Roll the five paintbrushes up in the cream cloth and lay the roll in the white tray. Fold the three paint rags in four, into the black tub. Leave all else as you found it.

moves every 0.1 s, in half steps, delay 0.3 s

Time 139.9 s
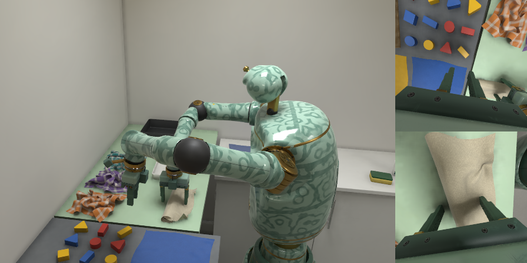C524 R481717555500600500599500485084e503641619 L449681502490599501515500599032e499606447

hold
hold
R502500499500500500495
hold
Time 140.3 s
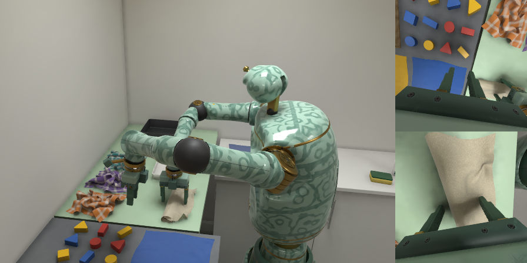C524 R481717555500600500599500485079e503641619 L449681502490599501515500599032e499606447

R500500500500500500496
hold
R502498499500500500495
R502500499
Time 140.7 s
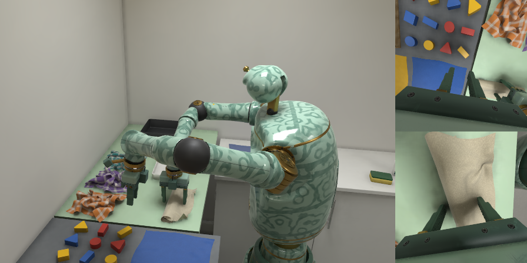C524 R481717555501600500599500485070e503641619 L449681502490599501515500599032e499606447

R502500499501500502495
hold
hold
R500498500
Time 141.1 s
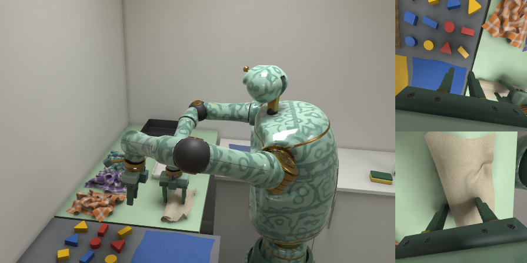C524 R481717555500600500599500485060e503641619 L449681502490599501515500599032e499606447

R500498500500500500495
hold
R502500499500500500495
hold
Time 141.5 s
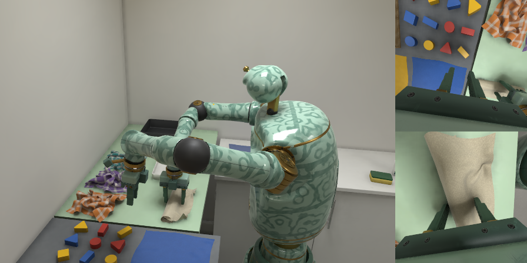C524 R481717555500600500599500485055e503641619 L449681502490599501515500599032e499606447

R501500502500500500497
hold
R502498499500500500495
R502498499
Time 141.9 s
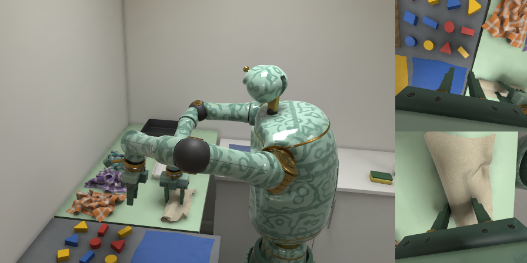C524 R481718554500600500599500485047e503641619 L449681502490599501515500599032e499606447

R502500499500500500495
hold
hold
hold
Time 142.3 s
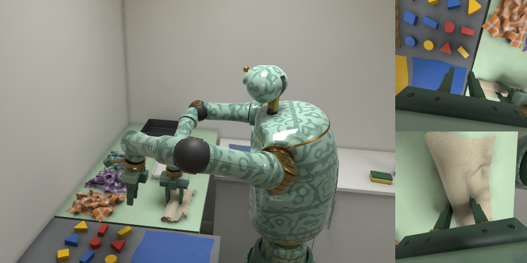C524 R481718555500600500599500485039e503641619 L449681502490599501515500599032e499606447

R500500500500500500495
hold
R500500500500500500495
hold
